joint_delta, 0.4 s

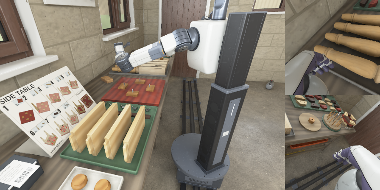R joints 58 60 -29 112 -118 97 -147, 540 -338 1063, 0 0 -100, 100 0 0, 96, tips 15 -12 123, 21 106 124, 4 106 125, -13 107 122, -28 104 102. L joints 49 54 -40 77 66 -60 34, 664 391 875, 3 -38 -93, -96 -27 8, 74, tips 15 -2 125, 21 -91 126, 4 -92 125, -12 -92 122, -27 -92 108. Torso joints 648. Base. Camera -652 727 1284, 82 -31 -47, -37 -93 -3

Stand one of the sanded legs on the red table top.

L555419499417595464290499t500500500m500500500r500500500l500499500 B500500500
